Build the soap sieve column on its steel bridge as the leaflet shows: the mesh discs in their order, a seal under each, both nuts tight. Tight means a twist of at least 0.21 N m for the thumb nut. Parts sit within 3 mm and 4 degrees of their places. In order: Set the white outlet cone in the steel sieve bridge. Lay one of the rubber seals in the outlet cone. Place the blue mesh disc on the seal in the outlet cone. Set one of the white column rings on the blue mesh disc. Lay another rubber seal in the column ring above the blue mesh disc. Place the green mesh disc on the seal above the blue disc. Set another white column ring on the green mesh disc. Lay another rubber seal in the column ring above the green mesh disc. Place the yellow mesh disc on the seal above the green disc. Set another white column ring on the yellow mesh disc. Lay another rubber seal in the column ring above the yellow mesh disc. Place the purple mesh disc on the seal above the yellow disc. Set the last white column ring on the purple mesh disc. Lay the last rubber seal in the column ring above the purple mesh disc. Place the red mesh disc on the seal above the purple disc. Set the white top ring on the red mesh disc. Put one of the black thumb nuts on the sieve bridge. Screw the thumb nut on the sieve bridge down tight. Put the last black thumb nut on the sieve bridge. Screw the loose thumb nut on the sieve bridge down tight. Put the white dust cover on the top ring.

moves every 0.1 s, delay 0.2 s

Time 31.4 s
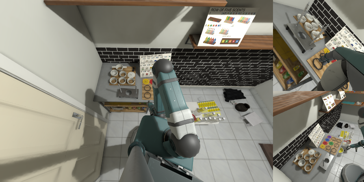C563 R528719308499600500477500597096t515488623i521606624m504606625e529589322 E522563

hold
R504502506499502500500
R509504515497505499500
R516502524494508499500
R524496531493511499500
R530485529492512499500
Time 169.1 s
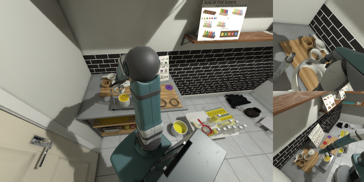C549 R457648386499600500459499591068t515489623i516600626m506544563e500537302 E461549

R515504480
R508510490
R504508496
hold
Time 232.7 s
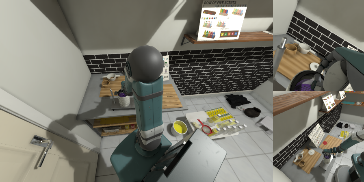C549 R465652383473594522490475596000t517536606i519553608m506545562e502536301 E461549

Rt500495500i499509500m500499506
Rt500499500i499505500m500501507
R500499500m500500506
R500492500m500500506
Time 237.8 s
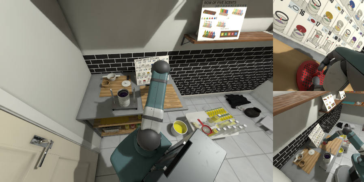C549 R545696430502600506524494597008t518531607i518563608m506544574e529574349 E461549

Rt500498500i501495500
Rt500496500i501495500
Rt500500499i500499499
Rt500504498i500498498m500500499
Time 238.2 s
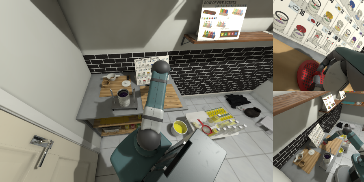C549 R545696430502600506524494597003t518533607i518558608m507544574e529574349 E461549

Rt501508497i501497497m500500497
Ri501495497
Rt501506498i501494497m500500497
Rt500506498m500500497
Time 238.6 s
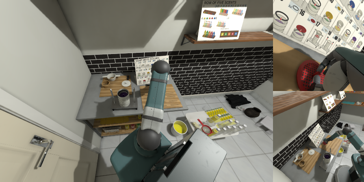C549 R545696430502600506524494597002t518533605i519556607m507544573e529574349 E461549

Ri501493497m500500497
Rm500500497
R500494500m500500497
R500484499
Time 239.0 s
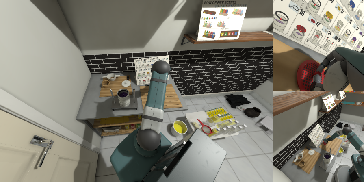C549 R545696430502600506524494597001t518534606i519556607m507544569e529574349 E461549

R494474496500499500500m500500497
R484468491500498500500
R473466485500496500500m500500497
R466468480500494500500
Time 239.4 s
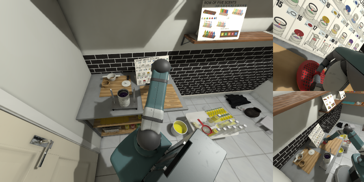C549 R544690430502600506524494597001t518534606i519556607m507544566e527569346 E461549

R462469478499494500500
R460471478499493500500
R460471478499493500500
R459471478499493500500
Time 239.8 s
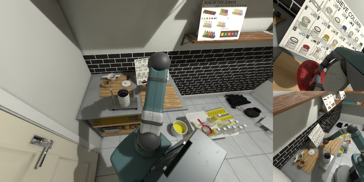C549 R531676422501600506516494598001t518534606i519556607m507544563e521556336 E461549

R459471479499492500500
R458472479499492500500
R458471479499492501500
R457471479499491501500
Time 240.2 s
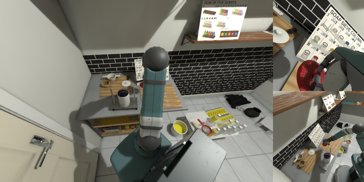C549 R515663412501600506505494600001t518534606i519556607m507544563e513546323 E461549

R457472479499490500500
R456472479499490500500
R457474476499490501500
R458476472499490501500
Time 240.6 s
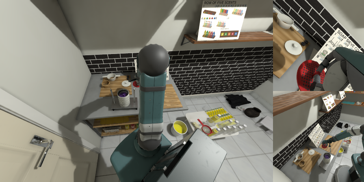C549 R497651403500600505492495599001t518534606i519556607m507544563e508539309 E461549

R461480467500490501500
R464485461500490501500
R468492459501490501500
R472498461501491501500
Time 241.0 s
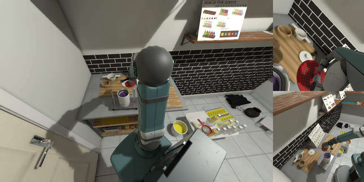C549 R481641391499600505477495597001t518534606i519556607m507544563e507534295 E461549

R479505470500493501500
R486511482500495500500
R492511492
R496506497
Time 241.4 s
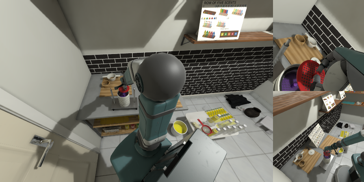C549 R471640376498600507465493593001t518534606i519556607m507544563e509533284 E461549

R498501499
hold
hold
R499507499499501501500
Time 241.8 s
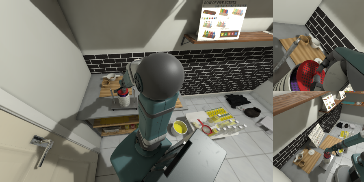C549 R469643374498600507463493593001t518534606i519556607m507544563e508533284 E461549

R500513499
R500513499
R500509500
R500506500
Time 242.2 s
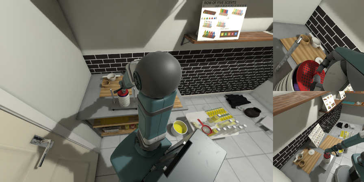C549 R469645374497600506464493593001t518534606i519556607m507544563e507533287 E461549

R500505500
R500505500
R500505500
R500505500
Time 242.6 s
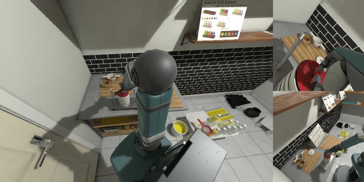C549 R468649373497600506464493593001t518534606i519556607m507544563e506533289 E461549

R500505500
hold
hold
hold
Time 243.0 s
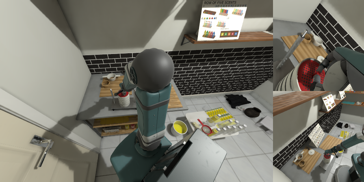C549 R468651373497600506464493593001t518534606i519556607m507544563e505534291 E461549

Rt500503498i501496498
Rt500500499i500499500
Rt500498500i500502500
Rt500495501i499504500
Rt500492501i499510499m500500503
Rt500492502i499509500m500500506
Rt500498500i499506500m500498507
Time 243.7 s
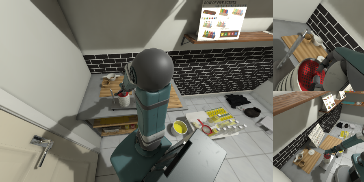C549 R468651373497600506464493593006t518531606i518559608m507544563e505534291 E461549

Rm500499507
R501497500m500500505
R501490500m500501504
R500483500
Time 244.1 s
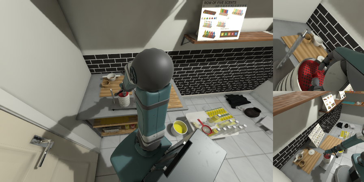C549 R468651373497600506464493593013t518527607i517567607m507543570e505534291 E461549

R500478500
R500478500
R500482500
R500488500
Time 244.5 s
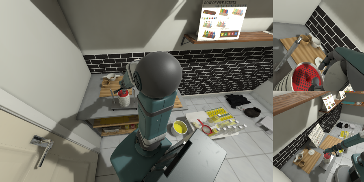C549 R469643374497600506464493593013t518527607i517567607m507543574e508533286 E461549

hold
hold
hold
Rt500499501i500502502m499500501
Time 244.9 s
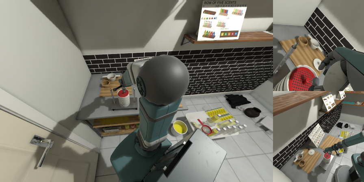C549 R469639373497600506464493593013t518527607i517567607m507543574e509533281 E461549

Rt500488510i499515506m499504512
Rt500467515i500536509m498527535
Rt498447505i502550501m498565538
Rt497450493i504543496m499579522
Ri504529490m500560502
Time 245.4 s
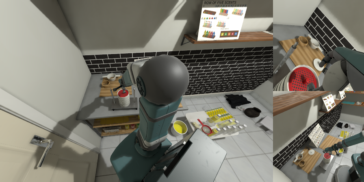C549 R469639373497600506464493593049t518508620i516590617m505554598e509533282 E461549

Rt499484488i503515493
Rm500512495
hold
R499495503t500506505i500489509m500493507
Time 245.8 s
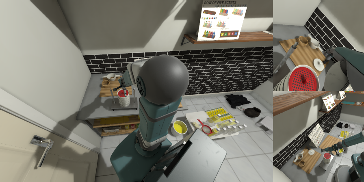C549 R469639373497600506464493593096t515465608i521628607m504625610e509533282 E461549

R496487509t500509508i500494505m500497503
R491487520499500499500t500504503i500498501m500499500
R485495533498499499500i500496503m500496503
R480505544498499499500t500501501i500496503m500495504
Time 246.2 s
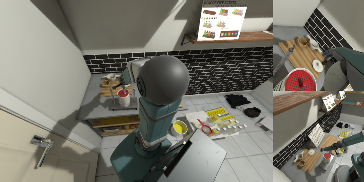C549 R467636376497600506464493593096t515470612i521623613m504624614e509533282 E461549

R478510549t500502502i500497503m500496504
R478514549499500500500i500497503m500497503
R478517548t500502502i500498502
R478522547500499500500t500502501m500498501
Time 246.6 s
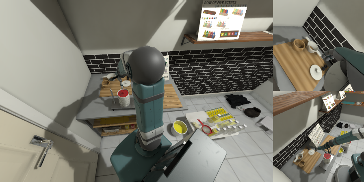C549 R459638395498600503463497593096t515471613i521621615m504621616e503535298 E461549

R479525546t500503501
R480528544t500501500i500498501m500498500
R480529544501499500500t500501501i501500500m499500500
R480529543t500501501i500500499m500501500
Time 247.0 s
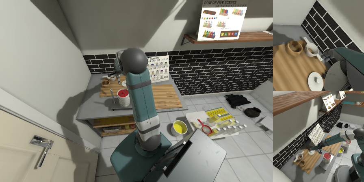C549 R450648415499600501462499593096t515474615i521618617m504619618e494545319 E461549

R480529543i500501499m500501500
R480529543500500500500
R480529544
R481528542
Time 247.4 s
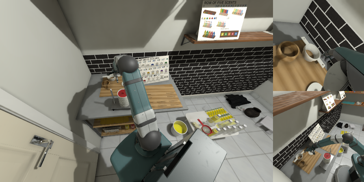C549 R441660434500600501461499592096t515475616i521618616m504619618e486561336 E461549

R482525537
R485521530501500500500
R489516523
R494509515501500500500
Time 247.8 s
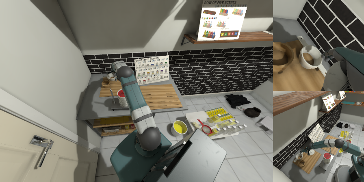C549 R433672451500600499461501592096t515475616i521619616m504619618e481583349 E461549

R497503506
hold
hold
hold
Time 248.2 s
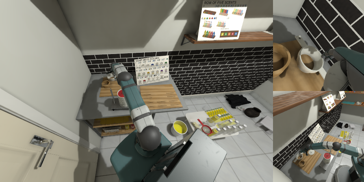C549 R431675456500600500461500592096t515475616i521619616m504619618e479595353 E461549

B504500500
B517500500
B532500503
B542501510
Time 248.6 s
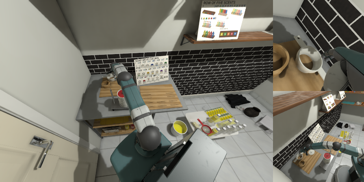C548 R431675456500600500461500592096t515475616i521619616m504619618e478595353 E461549

B543501512
B535501511
R502499500 B519502510
hold
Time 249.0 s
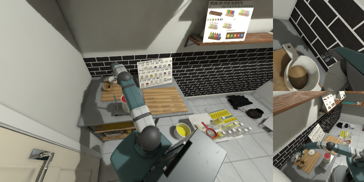C549 R431675456500600500461500592096t515475616i521619616m504619618e479595353 E461549

hold
hold
hold
hold
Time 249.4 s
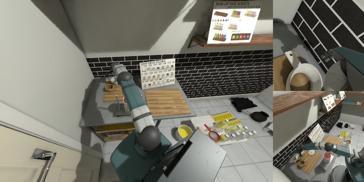C549 R431675456500600500461500592096t515475616i521619616m504619618e478595354 E461549

hold
hold
hold
hold
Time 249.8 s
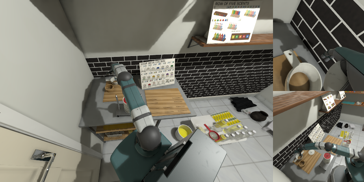C549 R431675456500600500461500592096t515475616i521619616m504619618e479595353 E461549

R500501500 B500500500
R500507499
R500514499500500500500
R499519499
R499520500
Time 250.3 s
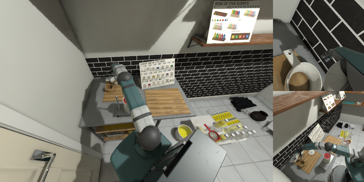C549 R431676456500600500461500592096t515475616i521619616m504619618e479596353 E461549

R500518500
R501514499
R500507500
R500502500
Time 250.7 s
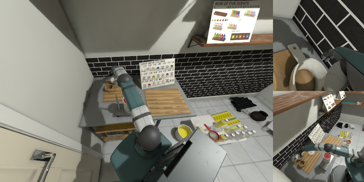C549 R431684456500600500461500592096t515475616i521619616m504619618e478600354 E461549

hold
hold
Rt500502502i500495504m500494504
Rt500512507i500489507m500487507
Ri500488508m500487507
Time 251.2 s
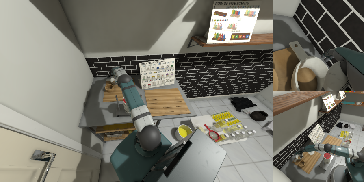C549 R431686456500600500461500592096t515475616i521619616m504619618e478601355 E461549

Rt500510505i500487506m500488504
Rt500510504i500487504m500489502
Rt500504502i500498501m500501500
Rt500510503i500498501m500502500
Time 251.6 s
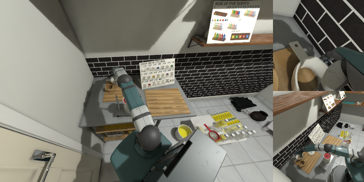C549 R431686456500600500461500592096t515484622i521609623m504607625e478601355 E461549

Rt500517504i500496501m500501500
Rt501517504i499491502m500497500
Rt501516505i499490503m500493501
Rt501516505i499488504
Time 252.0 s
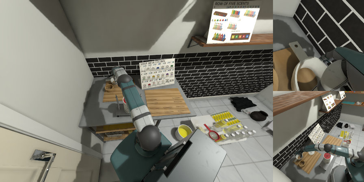C549 R431686456500600500461500592096t515485621i521609623m504607625e478601355 E461549

hold
hold
R500500500
R500499500
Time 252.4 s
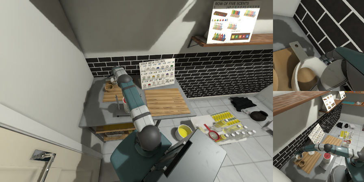C549 R431686456500600500461500592096t515486621i521608623m504606625e478601355 E461549

R500496500
R500492501
R500493501
hold
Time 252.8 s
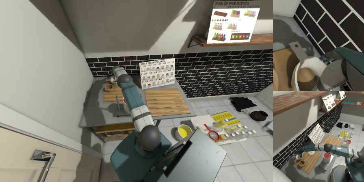C549 R431685455500600500461500592096t516487622i521609623m504607625e478601354 E461549

Rt498515505m501494501
hold
R500498500
R500489499
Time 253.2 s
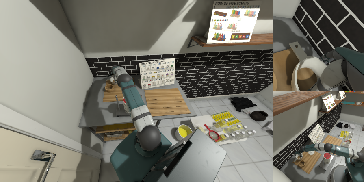C549 R431684456500600500461500592096t516487622i521609623m504607625e478600354 E461549

R501479497
R506471488t501517504
R511469478
R516470468
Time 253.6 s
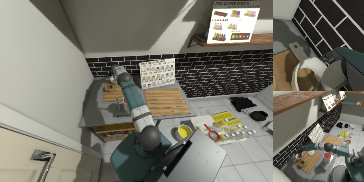C549 R431679455500600500461500592096t514486622i521608623m504606625e479596353 E461549

R518473461
R520475458
R520476458
R520477458
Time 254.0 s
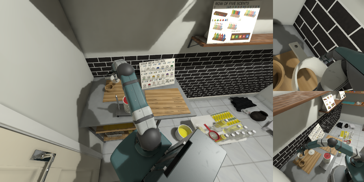C549 R437667442500600501461499592096t515487623i521608623m504606625e483573345 E461549

R520478457499501500500
R520478457
R521477457
R521477457
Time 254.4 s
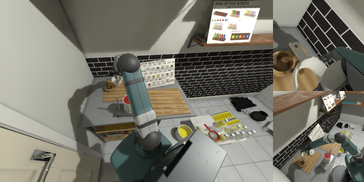C549 R446657424499600501462499592096t515487622i521608623m504606625e489555331 E461549

R520477457
R520477458
R520477458498501499500
R520477458
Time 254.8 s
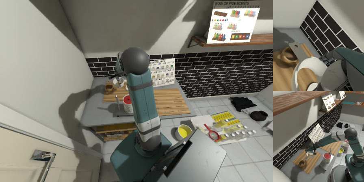C549 R454647406500600501462499592096t515487622i521608623m504606625e496542314 E461549

R520477458
R520478458499501500500
R520479458
R519483462
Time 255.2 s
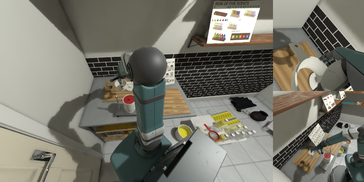C549 R463637387500600500463500593096t515487622i521608623m504606625e504534294 E461549

R517487467499501499500
R513491475
R509494482
R504497491
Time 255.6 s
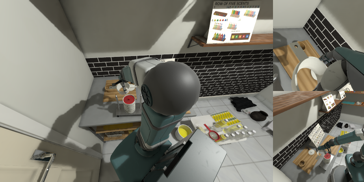C549 R471630370500600501464499593096t515487622i521608623m504606625e512533274 E461549

Rt501516504i498489503
hold
hold
B499500500
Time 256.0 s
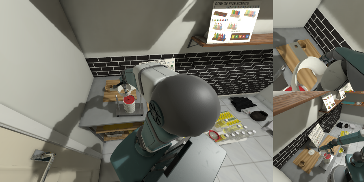C549 R473628366500600500464500593096t515487622i521608623m504606625e515533268 E461549

B490500500
B477500500
B468500500
B471500501
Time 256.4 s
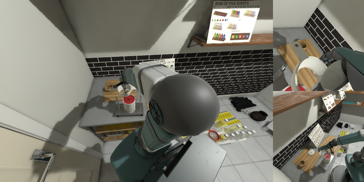C549 R473628365500600500464500593096t515486622i521608623m504606625e516533267 E461549

R500500500 B484500501
R498501503500500500500
hold
R500500500
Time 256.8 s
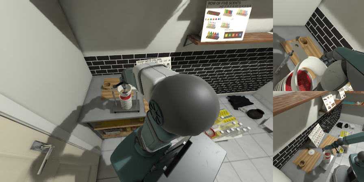C548 R473628366500600500464500593096t515486622i521608623m504606625e514533268 E461549

hold
hold
hold
R500503500
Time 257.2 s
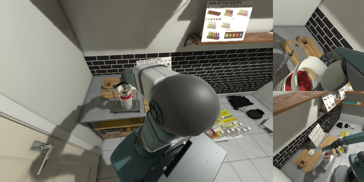C549 R473628366500600500464500593096t515486622i521608623m504606625e515533268 E461549

R501506500
R501508500
R500508500
R500508500
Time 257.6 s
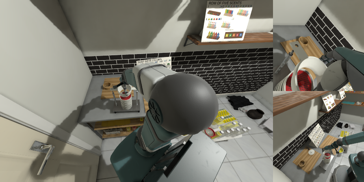C549 R473630366500600500464500593096t515486622i521608623m504606625e514533269 E461549

R500508500t499516504i500489504
hold
hold
hold
